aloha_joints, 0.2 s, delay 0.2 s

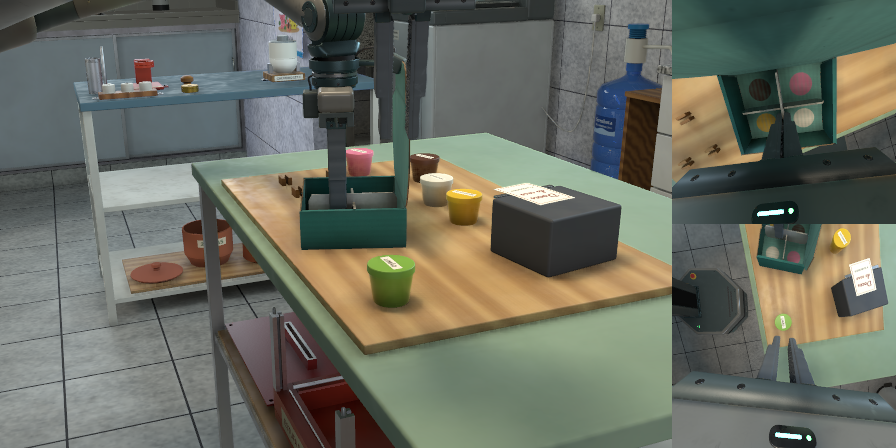R joints 111 44 -95 97 -69 87 -27, 615 -215 225, 4 19 -98, 99 -16 0, 16. L joints 105 24 -111 98 102 -73 59, 612 89 58, 0 0 -100, -18 -98 0, 2. Torso joints 616. Base. Camera 403 -947 377, 18 93 -32, 98 -20 -2
[1.839, 0.413, -1.945, 1.705, 1.782, -1.277, 1.030, 0.01, 1.940, 0.766, -1.660, 1.700, -1.205, 1.526, -0.467, 0.12, 0.616, 0.000, 0.000, 0.000]

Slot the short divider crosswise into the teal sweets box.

[1.814, 0.410, -1.955, 1.701, 1.762, -1.264, 1.033, 0.00, 1.941, 0.764, -1.660, 1.698, -1.205, 1.527, -0.468, 0.12, 0.616, 0.000, 0.000, 0.000]
